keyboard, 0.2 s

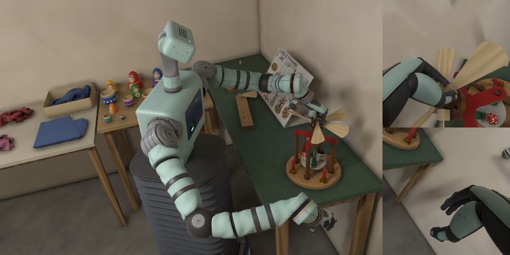R 269 955 706, 0 100 0, 90 0 43, 35, tips 12 15 104, 18 63 106, 4 63 105. L 367 828 1098, -3 100 5, -97 -4 26, 1, tips 13 -30 104, 13 -50 105, 6 -38 52. Base. Camera 1897, -9 57 82, 99 16 0

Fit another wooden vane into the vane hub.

R> x1 L> r1 k1 l1 x1
